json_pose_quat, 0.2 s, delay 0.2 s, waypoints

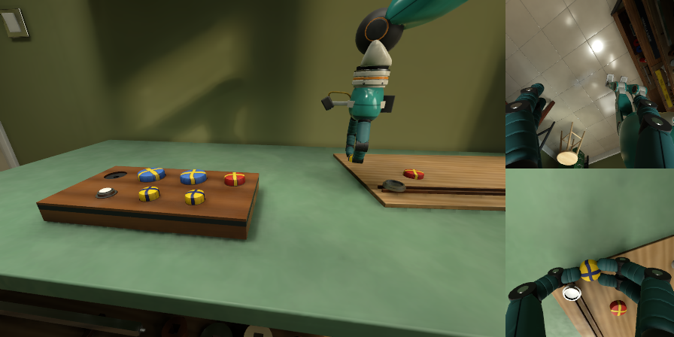R 353 -503 52, 0 -1 -100, 48 -88 1, 21, tips 0 -20 129, 12 18 131, -12 18 131. L 271 425 312, -1 1 -100, 12 -99 -1, 126, tips 0 75 145, 12 -74 147, -12 -74 147. Base. Head -40 21. Camera 170 -60 195, 72 -60 -36, -64 -77 0
{"right": {"position": [0.353, -0.503, 0.052], "rotation": [0.007, 0.968, 0.249, 0.000], "gripper": 0.021, "thumb": [0.000, -0.020, 0.129], "index": [0.012, 0.018, 0.131], "middle": [-0.012, 0.018, 0.131]}, "left": {"position": [0.271, 0.425, 0.312], "rotation": [0.004, -0.998, -0.059, 0.002], "gripper": 0.126, "thumb": [0.000, 0.075, 0.145], "index": [0.012, -0.074, 0.147], "middle": [-0.012, -0.074, 0.147]}, "base": [0.000, 0.000, 0.000], "head": [-0.698, 0.368]}

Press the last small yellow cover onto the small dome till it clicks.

{"right": {"position": [0.395, -0.410, 0.070], "rotation": [0.006, 0.953, 0.303, -0.001], "gripper": 0.006, "thumb": [0.000, -0.011, 0.125], "index": [0.012, 0.010, 0.127], "middle": [-0.012, 0.009, 0.127]}, "left": {"position": [0.272, 0.425, 0.312], "rotation": [0.002, -0.999, -0.053, 0.001]}, "head": [-0.690, 0.367]}
